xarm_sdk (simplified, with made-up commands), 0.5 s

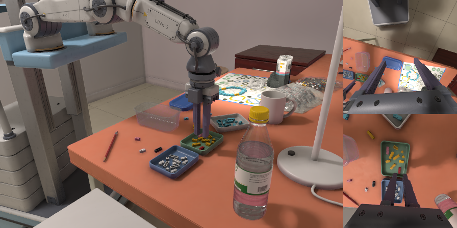R 874 -319 816, 0 0 -100, 93 -36 0, 16. L 597 110 1062, 0 0 -100, 0 100 0, 80. Camera 1021 -972 1173, -31 86 -41, 95 32 -4
right.set_servo_cartesian([874.4, -319.0, 815.8, -180.0, 0.0, 68.8])
right.set_gripper_position(174)
left.set_servo_cartesian([596.8, 110.2, 1061.8, 180.0, 0.0, -180.0])
left.set_gripper_position(850)

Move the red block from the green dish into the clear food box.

right.set_servo_cartesian([872.3, -320.9, 786.5, -179.9, 0.0, 69.3])
left.set_servo_cartesian([596.6, 110.2, 1061.9, 180.0, 0.0, -180.0])
